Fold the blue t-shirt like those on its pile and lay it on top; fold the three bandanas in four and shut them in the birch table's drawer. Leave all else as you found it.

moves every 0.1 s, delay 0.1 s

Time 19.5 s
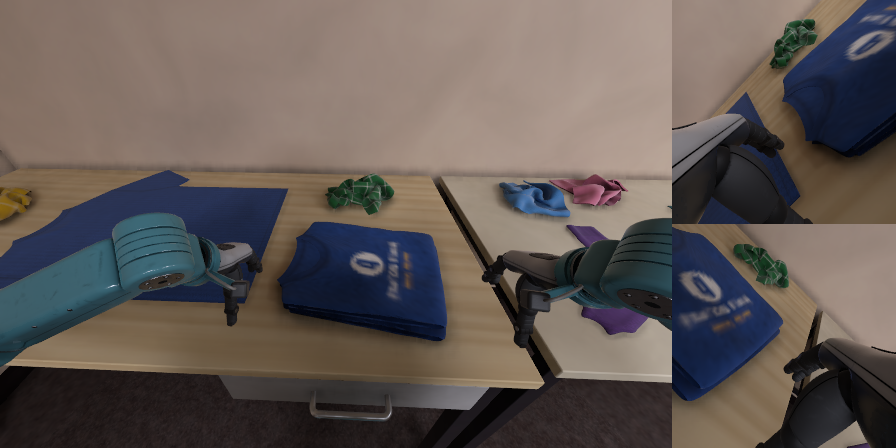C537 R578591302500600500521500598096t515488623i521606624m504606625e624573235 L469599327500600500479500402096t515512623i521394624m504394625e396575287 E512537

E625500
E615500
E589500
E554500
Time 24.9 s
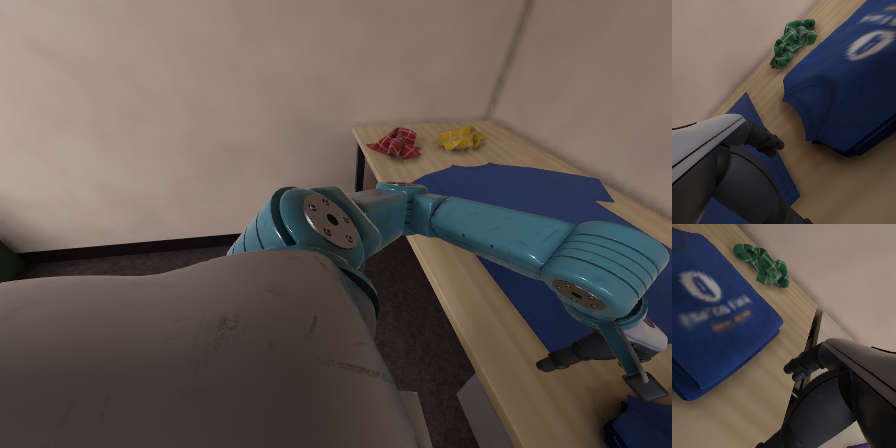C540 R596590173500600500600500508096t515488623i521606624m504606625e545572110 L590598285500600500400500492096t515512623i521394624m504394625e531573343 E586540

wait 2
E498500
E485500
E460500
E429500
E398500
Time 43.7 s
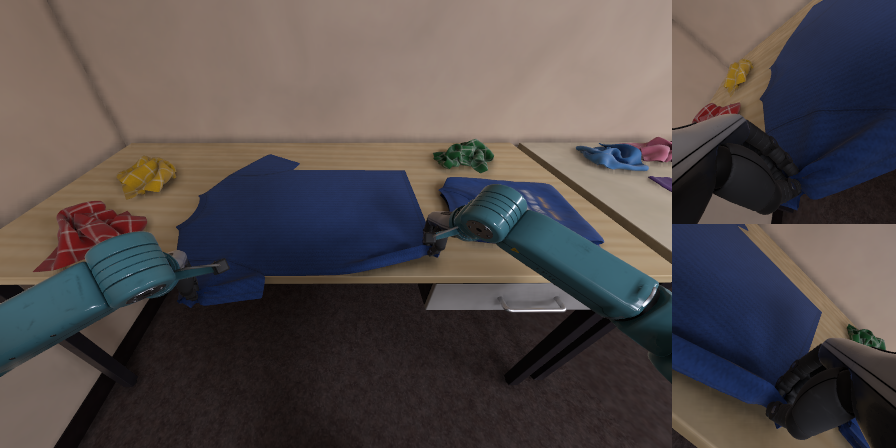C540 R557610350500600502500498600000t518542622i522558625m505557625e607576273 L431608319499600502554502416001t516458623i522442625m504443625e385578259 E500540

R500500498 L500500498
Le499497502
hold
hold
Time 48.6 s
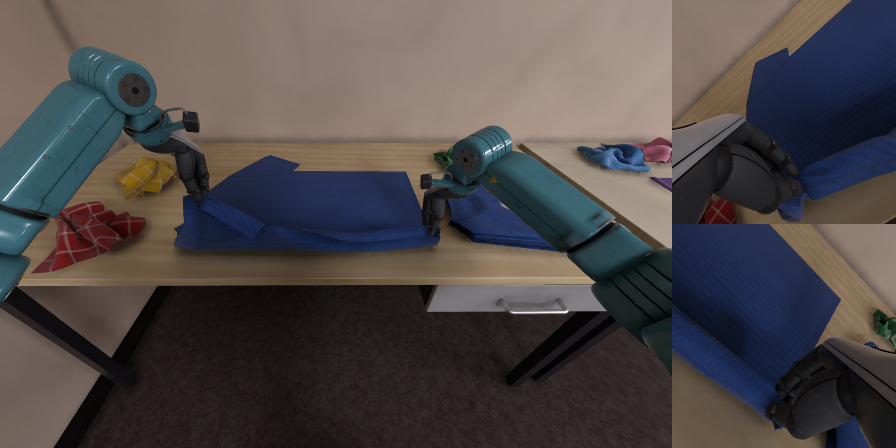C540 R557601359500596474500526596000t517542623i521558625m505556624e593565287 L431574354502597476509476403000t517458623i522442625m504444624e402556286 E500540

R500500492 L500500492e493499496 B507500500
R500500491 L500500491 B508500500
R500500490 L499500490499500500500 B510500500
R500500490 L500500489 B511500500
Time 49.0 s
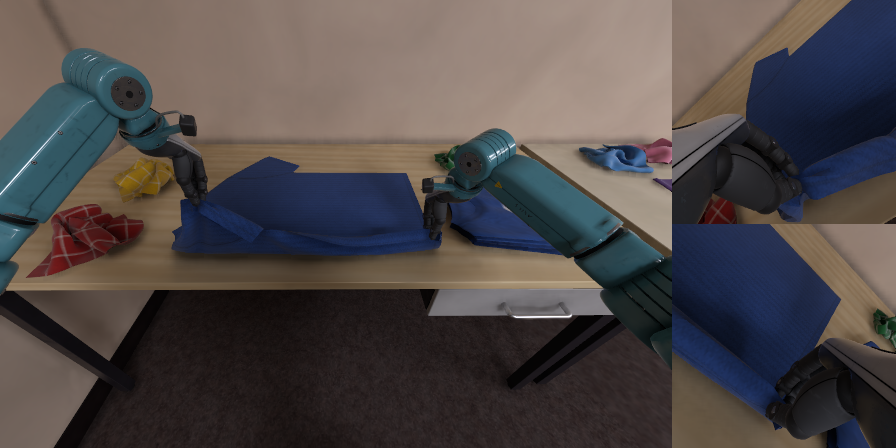C540 R557601355500597474500526597000t517542623i521558625m505556624e596566285 L431574350502597476509476403000t517458623i522442625m504444624e399556284 E500540

R500500489 L500500489 B511500500
R500500487 L500500488 B511500500
R500500486 L500500486 B512500500
R500500486 L500500486 B514500500
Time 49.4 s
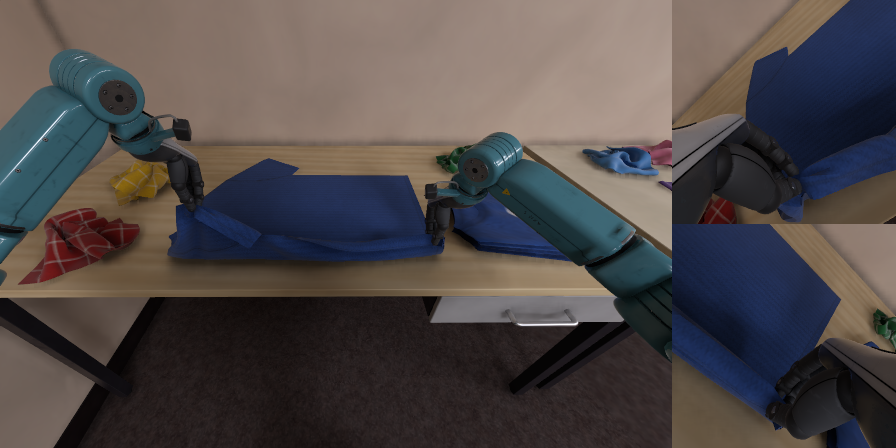C540 R557601350500597474500526597000t517542623i521558625m505556624e600567283 L431574346502597476509476403000t517458623i522442625m504444624e397558282 E500540

R500500486 L500500486 B514500500
R500501485 L500500485 B515500499
R500500484 L500500483 B515500499
R500500484 L500500484 B516500500
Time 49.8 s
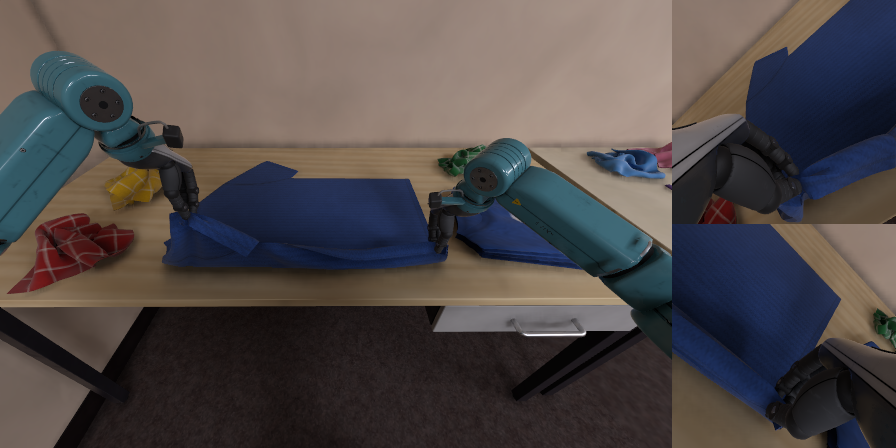C540 R557602344500597474500526597000t517542623i521558625m505556624e604568280 L431574339502597476509476403000t517458623i522442625m504444624e393559279 E500540

R500500483 L500500484 B516500500
R500500483 L500500483 B516500500
R501500483 L500500482 B516500500
R500500482 L500499482 B517500500
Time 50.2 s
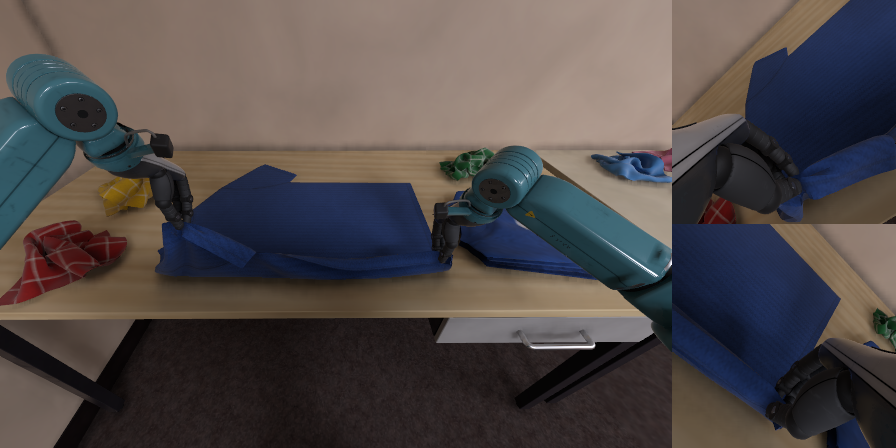C540 R557602337500597474500526597000t517542623i521558625m505556624e607569277 L431574332502597476509476403000t517458623i522442625m504444624e390560276 E500540

R500500482 L500500482 B517500500
R500500483 L500501483 B517500500
R500500482 L500500482 B517500500
R500500482 L500500482 B517500500
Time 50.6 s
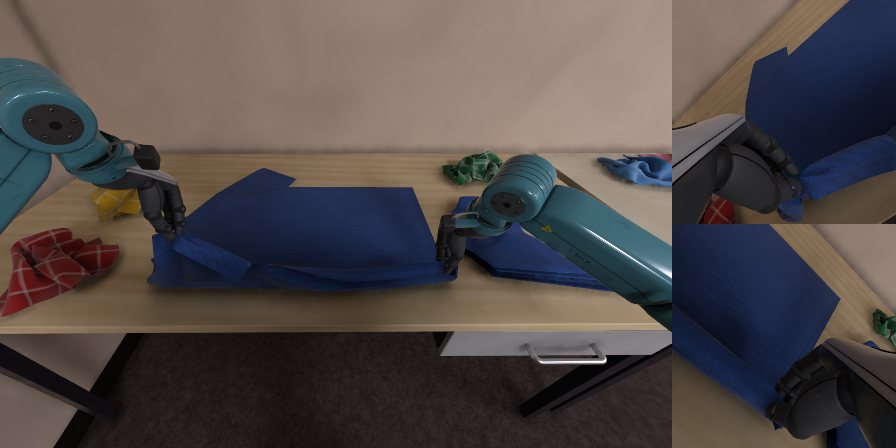C540 R557601330500597474500526597000t517542623i521558625m505556624e611570273 L431574325502597476509476403000t517458623i522442625m504444624e387561272 E500540

R500500482 L500500482 B517500500
R500500483e505504492 L500499483 B517500500
R500500483 L500500483 B517500500
R500500483 L500500483 B516500499
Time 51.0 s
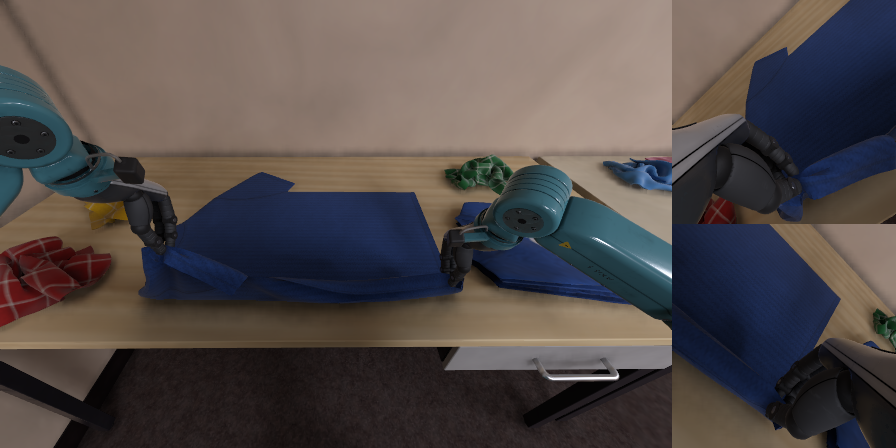C540 R557602322500597474500526597000t517542623i521558625m505556624e614571270 L431574317502597476509476403000t517458623i522442625m504444624e384562269 E500540

R500500483 L500500483 B516500499
R500500484 L500500484 B515500500
R500500485 L499500485 B515500500
R500500485 L500499485 B514500500
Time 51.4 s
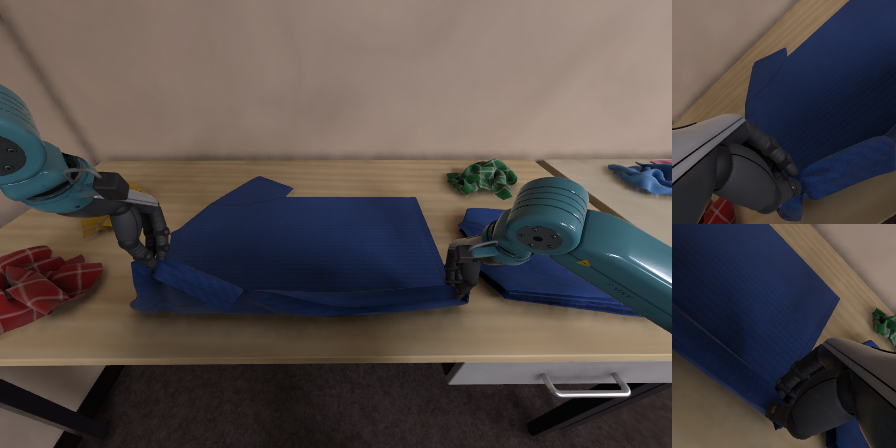C540 R557602314500597474500526597000t517542623i521558625m505556624e616571266 L431575310502597476509476403000t517458623i522442625m504444624e381562264 E500540

R500500486 L500500485 B514500500
R500500486 L500500486 B513500500
R500500487 L500500488 B512500500
R500500488 L500500488 B511500500
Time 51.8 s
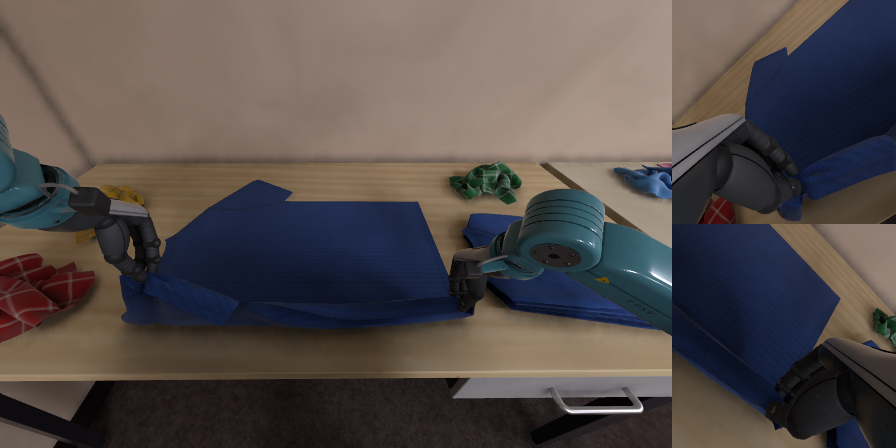C540 R557602309500597474500526597000t517542623i521558625m505556624e619570264 L431574304502597476509476403000t517458623i522442625m504444624e379562262 E500540

R500500489 L500500489 B511500500
R500500490 L500500490 B510500500
R500500491 L500500491 B509500500
R500500491 L500500491 B508500500
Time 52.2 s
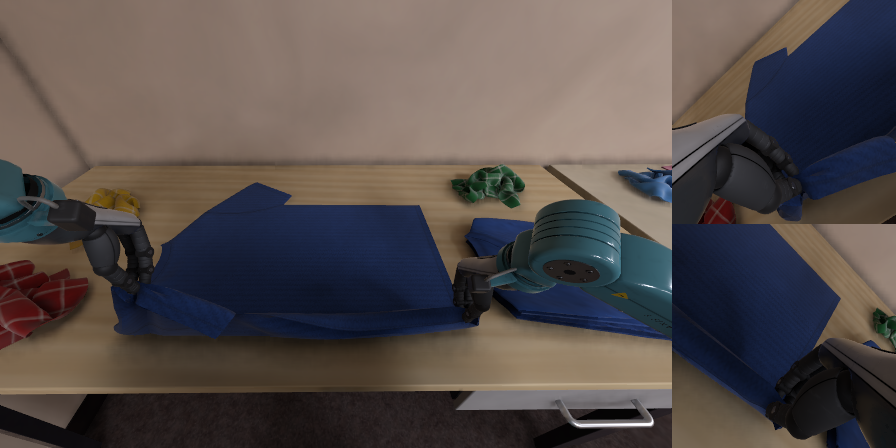C540 R557602305500597474500526597000t517542623i521558625m505556624e620570262 L431575300502597476509476403000t517458623i522442625m504444624e378561260 E500540

R500500492 L500499493 B507500500
R500500494 L500500494 B506500500
R500500495 L500500494 B505500500
R500500496 L500500496 B504500500
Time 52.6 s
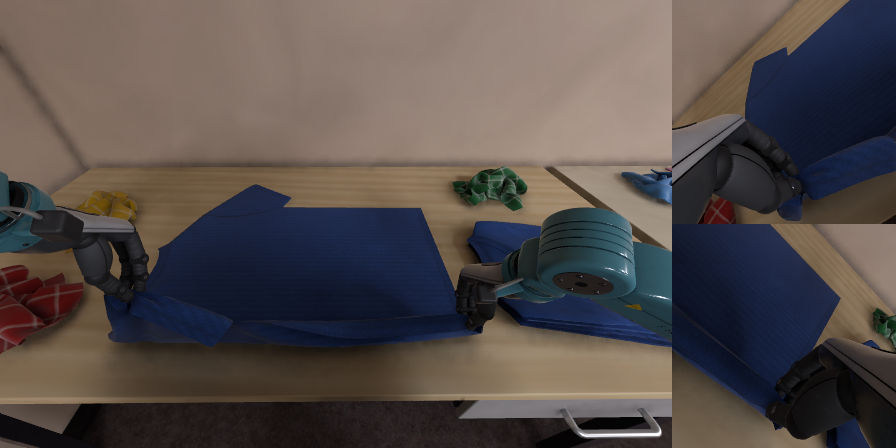C540 R557602302500597474500526597000t517542623i521558625m505556624e621570260 L431575297502597476509476403000t517458623i522442625m504444624e377561258 E500540

R500500497 L500500497 B503500500
R500500498 L500500498
hold
hold
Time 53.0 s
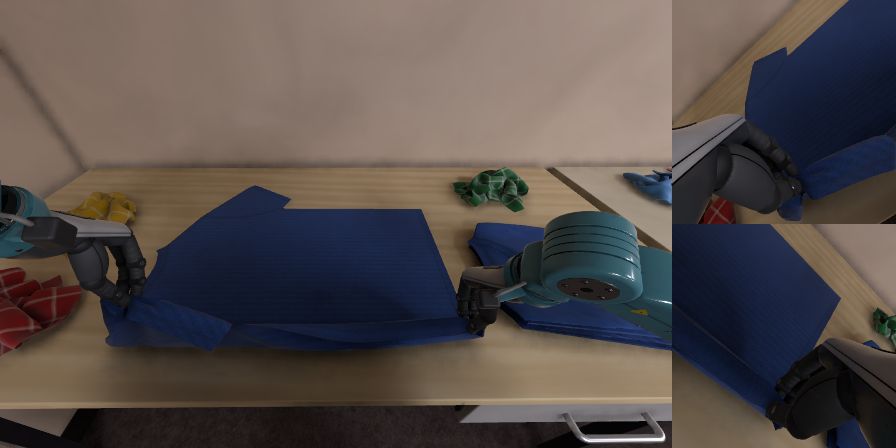C540 R557602301500596474500526596000t517542623i521558625m505556624e621570260 L431575296502597476509476403000t517458623i522442625m504444624e377561258 E500540

hold
hold
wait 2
R500500502499500500500 L500501505499501500500
R500500504497500500500 L500501510497503500500e502498505
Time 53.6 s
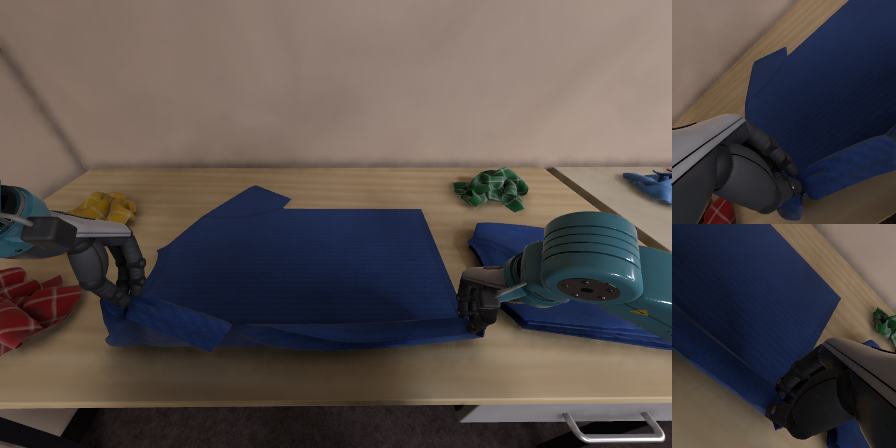C540 R557602301500596474500526596000t517542623i521558625m505556624e621570260 L431575296502597476509475403000t517458623i522442625m504444624e377561258 E500540

R500501506495500500500 L500502516495505500500e503495507
R499501508494500500500 L500503521494506500500e504493509
R499501509494500500500 L500503523494506500500e505493511
R500501509494500500500e495496510 L500503523494506500500e506492512
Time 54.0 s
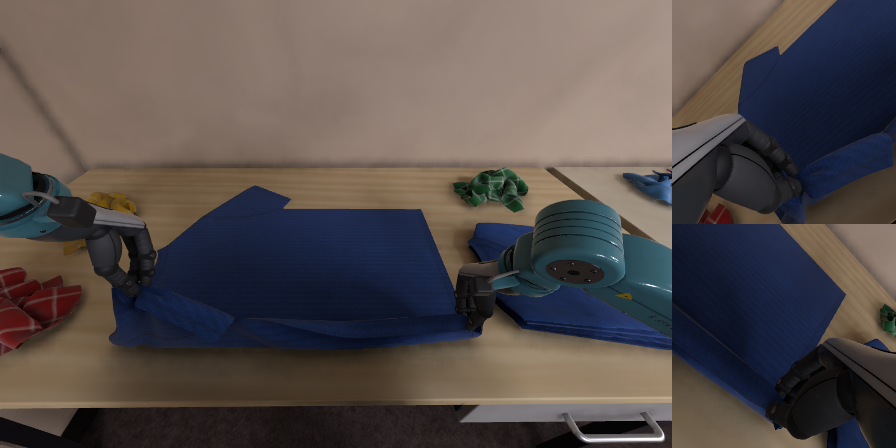C540 R557602303500594467500533594000t517541623i521558625m505556624e618570264 L431576303500595468502468405000t517458623i522442625m504444624e379559262 E500540

R500501509494500500500e496494510 L500503523494507500500e506492512
R500500509494500500500e495493510 L500503523494507499500e507491512
R499501508494500500500e495494509 L500506522495506500500e507492512
R499502507494500500500e495495509 L500509520495507501500e508493511
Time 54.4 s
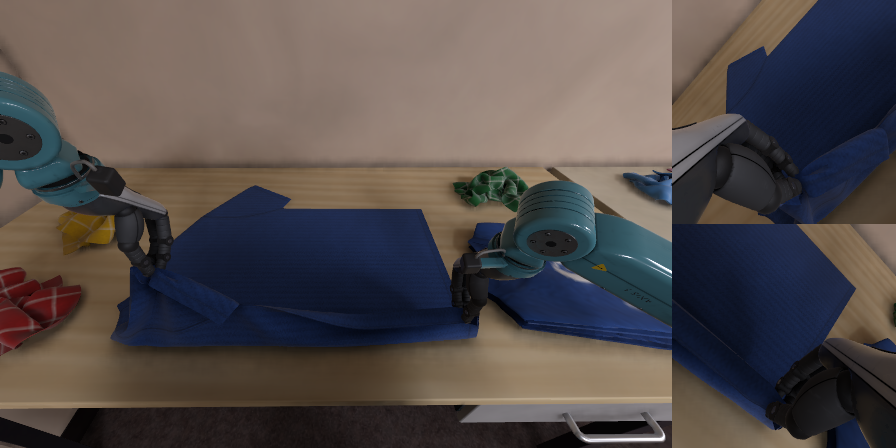C540 R557602307500591458500542591000t517541623i521558625m505556624e617567268 L431577312497591459493459409000t517458623i522442625m504444624e382555268 E500540

R500503507494500500500e495495508 L501511520495507501500e508493511
R500503507494500500500e495495507 L501512520495507501500e509492512
R500503506494500500500 L501512520495507501500e510492512
R500503506494500500500 L501512519496507501500e511493513
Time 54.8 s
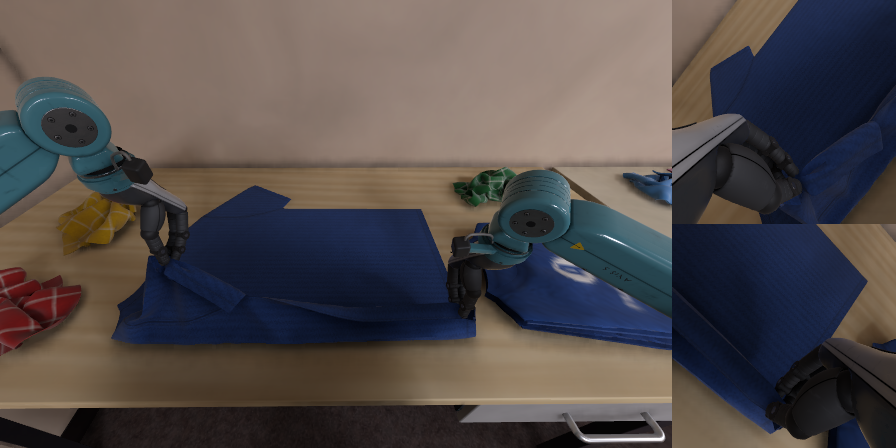C540 R556603310500586449500551586000t517541623i521558625m505556624e614566271 L431582322490587452483451415000t517458623i522442625m504445624e386552273 E500540

R500504507494500500500 L501511519496507501500e513497514
R500503507495499500500e494496508 L501512519495507501500e515500515
R500503506495500500500e496493507 L501513518495507501500
R500503506495500500500e496494506 L501514517496506501500
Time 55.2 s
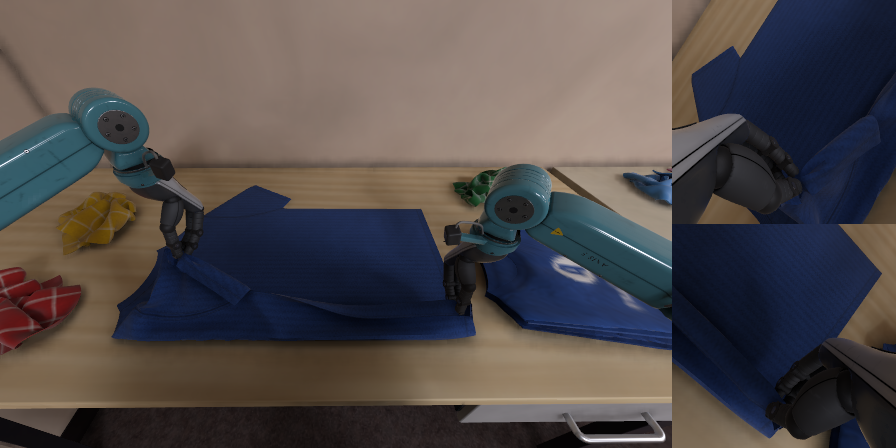C540 R557604312500582443499557582000t517541623i521558625m505555624e612565274 L431586328485584447477445420000t517458623i522442625m504445624e392551279 E500540

R500504505496500500500e495497505 L501516516497505501500
R500504505497500500500 L501517515498505502500
R500505504497500500500 L501518514498505502500
R500505504497500500500 L500518514498505501500
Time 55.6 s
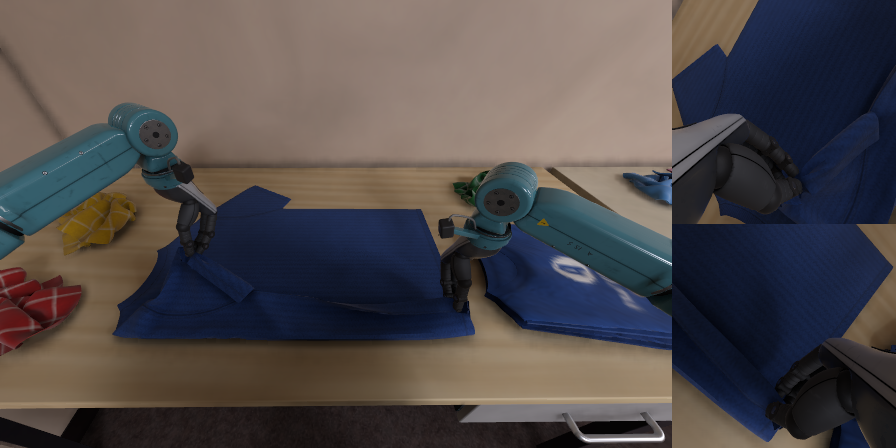C540 R557606314500578438499562578000t517541623i521558625m505555624e610564276 L431593335479581445472441425000t517458623i522442625m504445624e399553284 E500540

R500504504496500500500 L500518514497505501500
R500504505496500500500e496497505 L501517514497505501500
R500504505497500500500e496494506 L502517514498505501500
R500504504497500500500e496495505 L501518514498505502500
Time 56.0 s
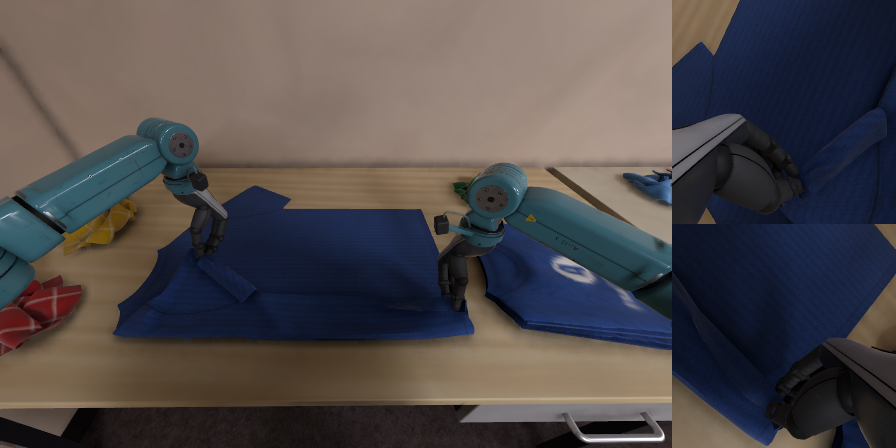C540 R557608315500575434499566575000t517541623i521558625m505555624e608563278 L431600341474578443467437429000t517458623i522442625m504445624e406554288 E500540

R500504504497500500500e495498505 L501518514498505502500
R500504504497500500500 L501517514498504501500
R500504504497500500500 L500514512498504501500
R500502503498500500500 L500509509499503501500
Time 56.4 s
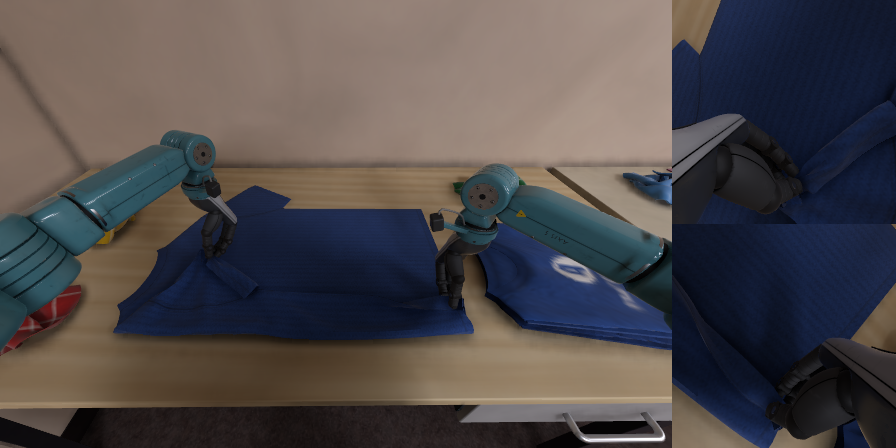C540 R557609317500572430499570572000t517541623i521558625m505555624e606563280 L431607346469575442464434434000t517458623i522442625m504445624e417555292 E500540

R500501501 L500505504
L500502501
hold
hold
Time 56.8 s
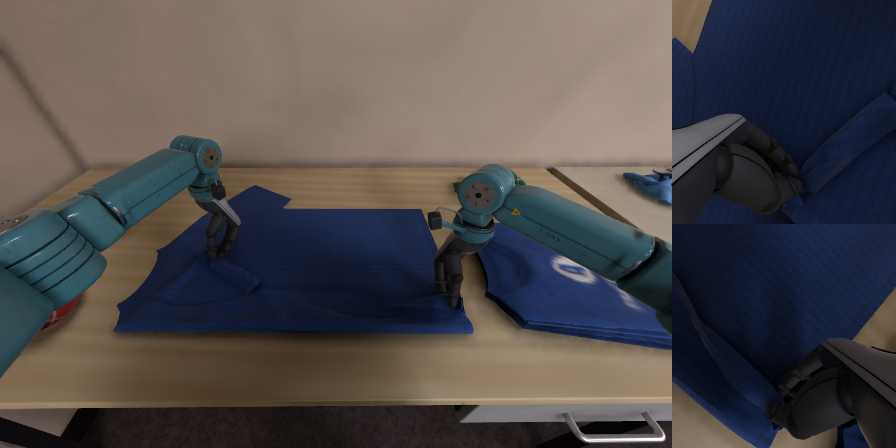C540 R557610317500571429499571571000t517541623i521558625m505555624e605563280 L431609348467575442463433435000t517458623i522442625m504445624e419555293 E500540

hold
hold
R501500500 L501500500
hold
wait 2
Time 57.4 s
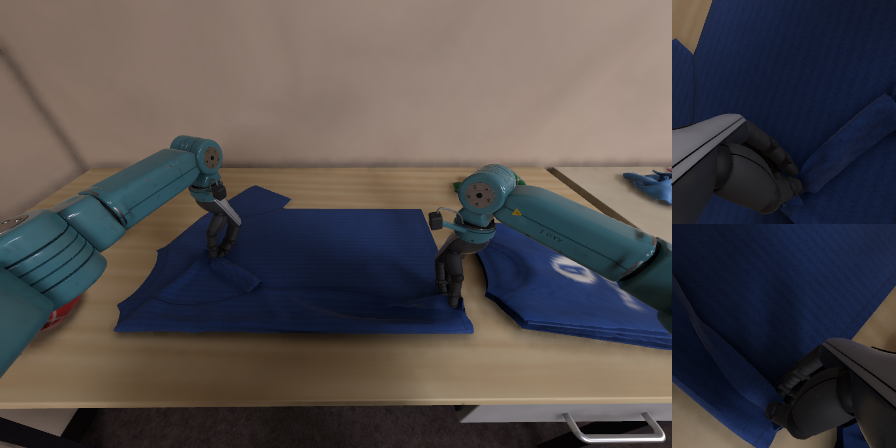C540 R557610317500571430499570571000t517541623i521558625m505555624e606563280 L432609348467575442463433435000t517458623i522442625m504445624e419555293 E500540

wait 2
Rt501520491i499484493m500494497 Lt501480491i498516494m500506498
R500499501t500516494i499487495m500495498 Lt500484493i498513495m500504498
Rt500514494i499488495 L500499501t500486495i499512496m500503499
R500499501t499510497i499491497m500497499 L501499501t499491497i499509497m501502499
R500499501t498500500i500497499m500501500 L501499501t499500500i500503499m501498501
R500499501t498493501i500503500m500505500 L501499502t498507501i500497500m500495501
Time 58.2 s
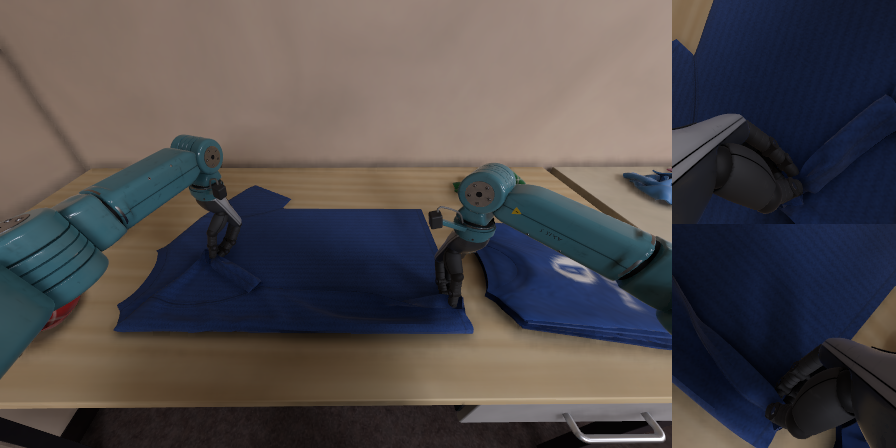C540 R557609318500571430499570571001t517540623i521558625m504556625e605563280 L432609348467575442463433435002t517460624i521442625m504444625e420555293 E500540

R500498501t498493501i500502500m500504500 Li500499500m500497501
R500498502t498489501i500507500m500507500 L501498501t498510500i500494500m500493500
Rt499495500i500503500m500503500 L500498501t499504500i500498500m500498500
R500499501t500494500i500506500m500505500 L501498502t500506500i500494500m500494500
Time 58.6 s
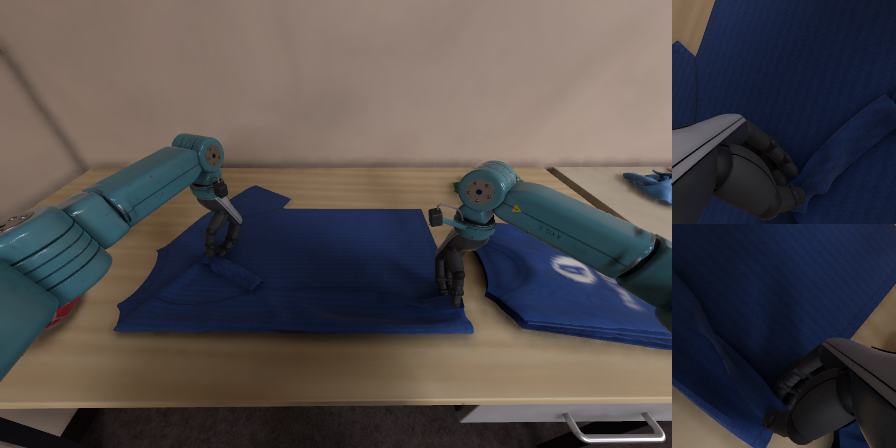C540 R557609318500571430499570571017t515531624i521563625m504563625e605563281 L432608349467575442463433435016t515469624i521438625m504438625e421554294 E500540

R500499501t500498500i500502500m500502500 Lt500502500i500498500m500498500
R500499502t500495500i500505500m500505500 L501499502t500506500i500494500m500494500
R500499501t500497500i500503500m500503500 Lt500502500i500498500m500498500
R500499501t500494500i500506500m500506500 L501498501t500506500i500494500m500494500
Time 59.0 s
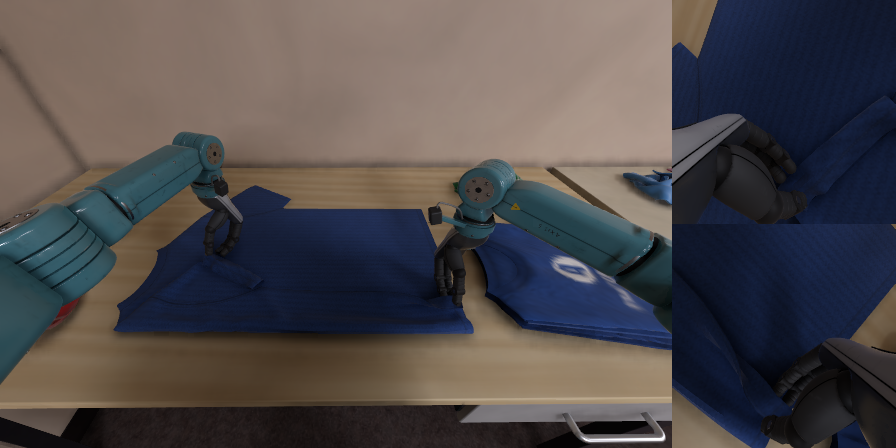C540 R557608319500571429499571571026t515526624i521567625m504567625e605562281 L433608350467575442463433435025t515473624i521433625m504433625e422554294 E500540

R500499501t500498500i500502500m500502500 L501498501t500502500i500498500m500498500
R500499501t500496500i500504500m500504500 Lt500505500i500495500m500495500
R500499501 L500500501
hold
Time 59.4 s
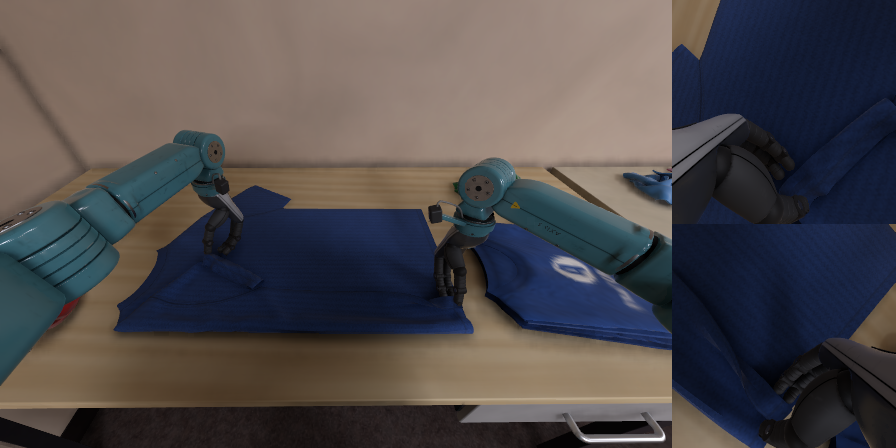C540 R557608319500571429499571571033t515523624i521571625m504571625e604562281 L433607350467575442463433435034t515477624i521429625m504429625e423553294 E500540

hold
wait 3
R500495500503500500500 L501496498502500499500
R500490500507500500500 L502491494504500497500
R500484500511500500500 L502486490507500496500
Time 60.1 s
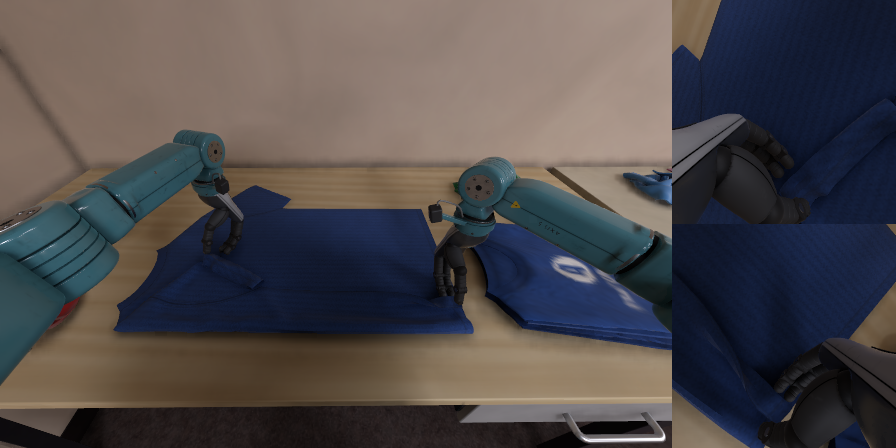C540 R557606319500574433499567574035t515522624i521572625m504572625e606561280 L433606349468577444462436433036t515478624i521428625m504428625e418554293 E500540

R500483499514500500500 L502485486508500495500
R500489493512500500500 L502491481508500495500
R500497487509500500500 L503498476506500496500
R501501484506500500500 L503502475505500496500
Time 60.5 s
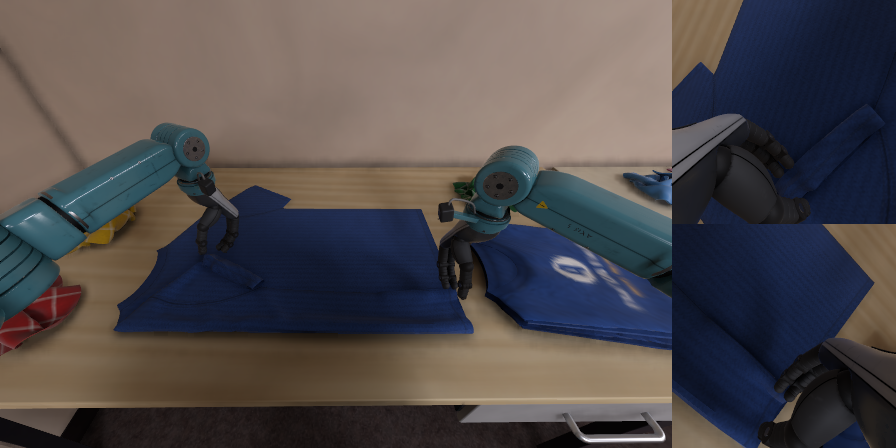C540 R557602318501584445499555584035t515522624i521572625m504572625e612560276 L434602343472584453459445427036t515478624i521428625m504428625e402557285 E500540

R501502483506500500500 L503503475505500496500
R501502483506500500500 L502503475505500496500e473504478
R501502484506500500500 L502503475505500497500
R501501486505500500500 L502502480504500497500
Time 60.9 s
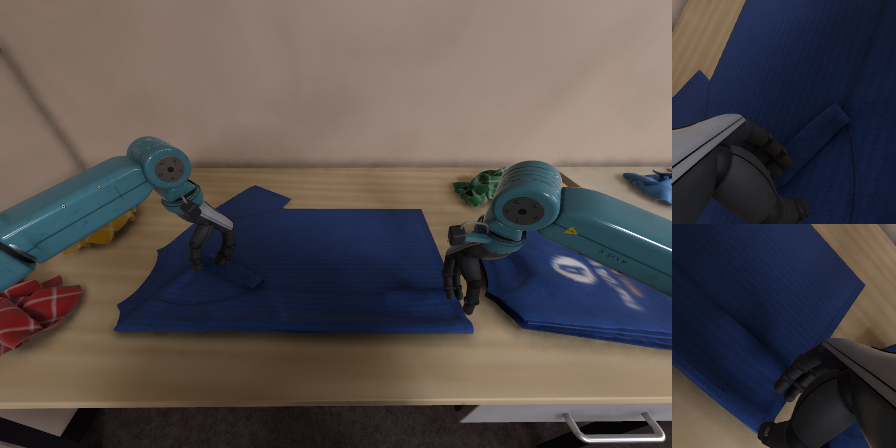C540 R557603312501589454499546589035t515522624i521572625m504572625e617560270 L435603333477589460456454423036t515478624i521428625m504428625e391559277 E500540

R500501490504500501500 L502502486503500498500
R500500495 L501501492
hold
hold
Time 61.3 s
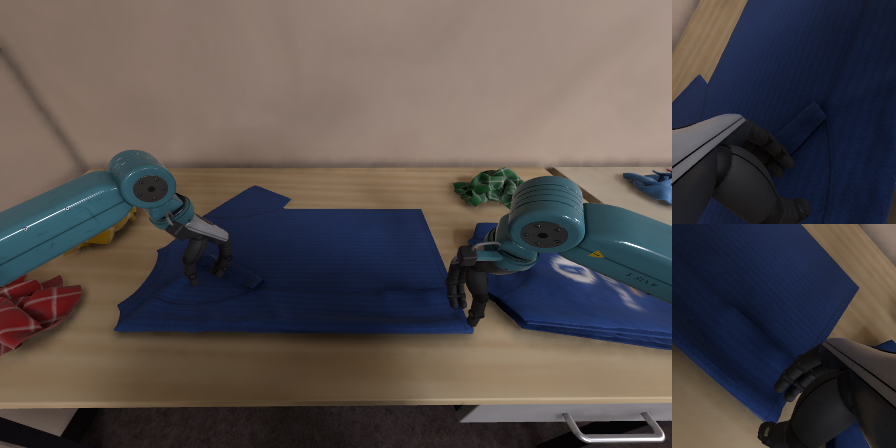C540 R557603308500591458499542591035t515522624i521572625m504572625e619560268 L436604328478591464455458421036t515478624i521428625m504428625e388560273 E500540

hold
L500502501500500499500
L501505501
L501509500
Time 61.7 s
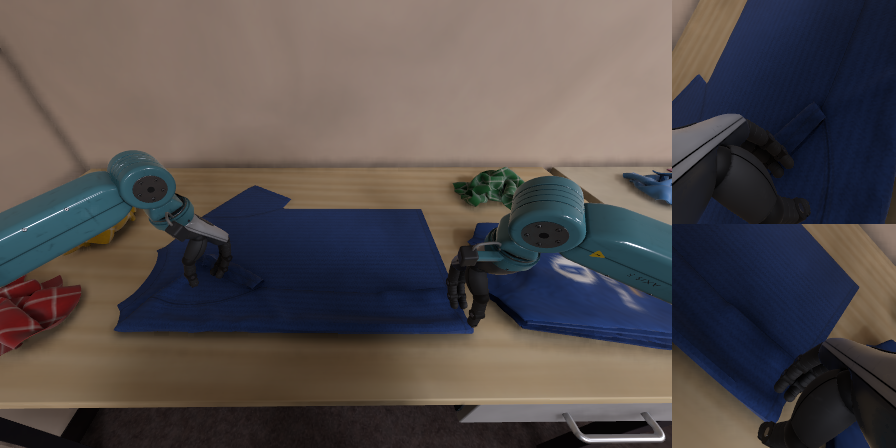C540 R557603308500591458499542591035t515522624i521572625m504572625e619560268 L436605328479591463455458421036t515478624i521428625m504428625e388560273 E500540

L502511500
L502511502
L503509504
L505505507
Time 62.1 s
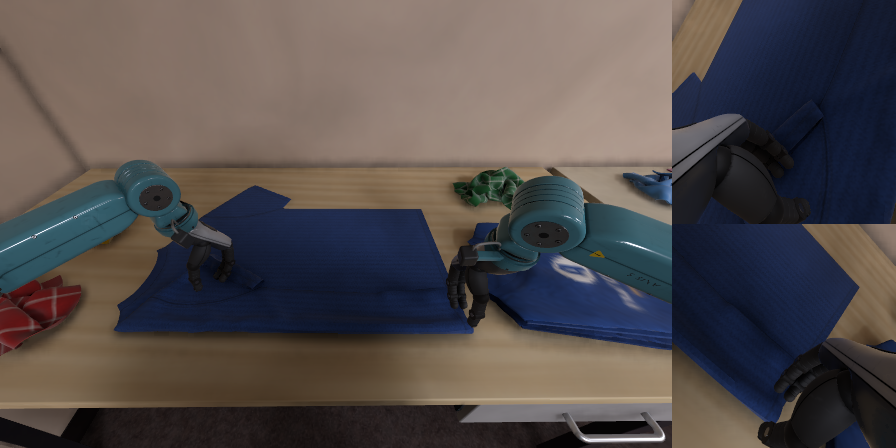C540 R557603308500591458499542591035t515522624i521572625m504572625e619560268 L437609329479591463455458421036t515478624i521428625m504428625e389562273 E500540

L506501509
L506500511
L506500511
L505500511
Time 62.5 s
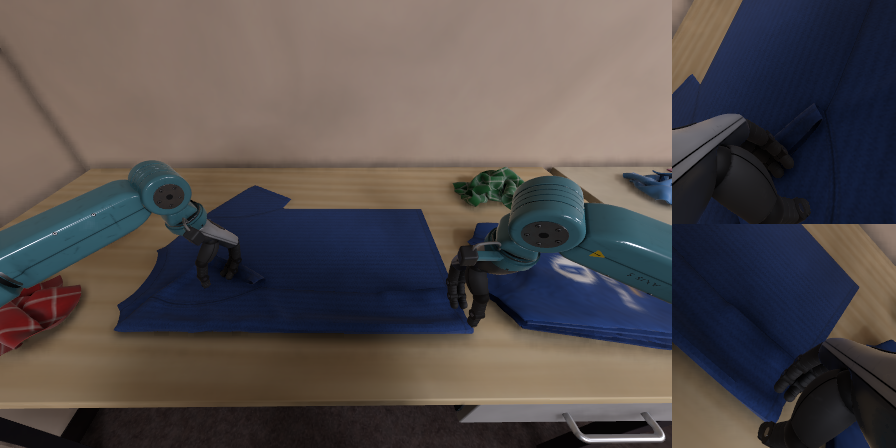C540 R557603308500591458499542591035t515522624i521572625m504572625e619560268 L439610333479591463455458421036t515478624i521428625m504428625e393562277 E500540

L506500511
L506500511
L506500510
L506500510
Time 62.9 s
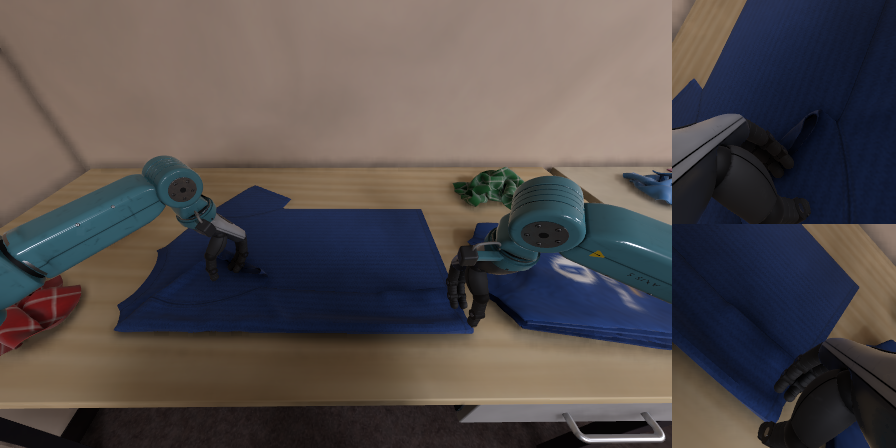C540 R557603308500591458499542591035t515522624i521572625m504572625e619560268 L442610338479591463455458421036t515478624i521428625m504428625e397562280 E500540

L506500511
L506500511
L506500511
L506500511
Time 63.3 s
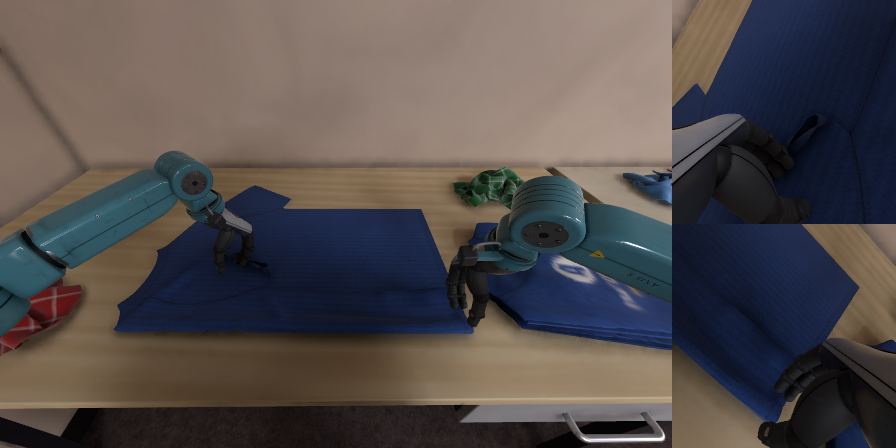C540 R557603308500591458499542591035t515522624i521572625m504572625e619560268 L444610341479591463455458421036t515478624i521428625m504428625e401562283 E500540

L506500511
L506500510
L505500510
L504497509
